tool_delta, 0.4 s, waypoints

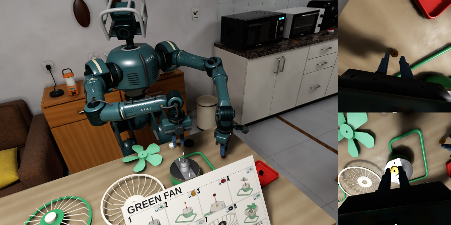R -12 594 723, 0 100 1, 97 0 22, 20. L 198 713 789, 0 100 1, -49 0 -87, 29. Base. Camera 759, -4 52 85, 100 9 0

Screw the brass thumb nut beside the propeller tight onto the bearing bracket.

R424509470500500468480 L500500500 B500500500
